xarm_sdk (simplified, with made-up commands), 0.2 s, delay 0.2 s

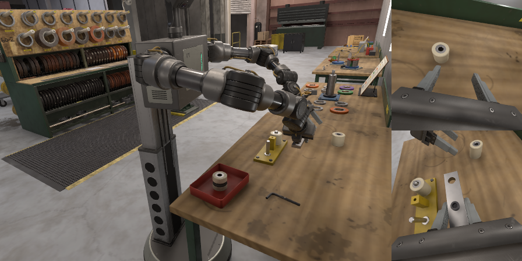R 596 4 125, 13 69 -71, 98 -18 0, 34. L 663 230 108, 66 -25 -71, -35 -94 0, 72. Base. Camera 577 -1005 592, -38 83 -40, 92 39 -7
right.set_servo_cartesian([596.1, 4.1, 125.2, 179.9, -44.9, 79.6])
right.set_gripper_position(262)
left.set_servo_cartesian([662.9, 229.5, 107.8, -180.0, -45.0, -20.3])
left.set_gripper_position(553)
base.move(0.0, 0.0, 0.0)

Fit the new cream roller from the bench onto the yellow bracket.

right.set_servo_cartesian([595.8, 3.4, 126.6, 179.9, -45.0, 79.6])
right.set_gripper_position(184)
left.set_servo_cartesian([716.9, 264.3, 87.2, -179.6, -45.0, -10.7])
